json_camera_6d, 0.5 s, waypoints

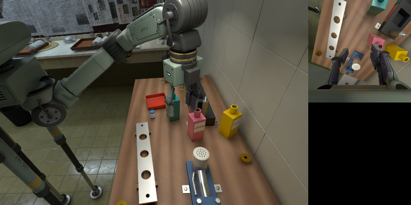R 80 12 481, 8 79 60, 88 -34 34, 62. Camera 482, -8 -80 -60
{"arm": {"position": [0.080, 0.012, 0.481], "rotation": [-0.476, -0.503, 0.721, 0.876, -0.342, 0.340], "gripper": 0.062}}

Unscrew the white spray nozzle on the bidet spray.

{"arm": {"position": [0.121, 0.087, 0.416], "rotation": [-0.122, -0.585, 0.802, 0.989, -0.136, 0.051], "gripper": 0.062}}
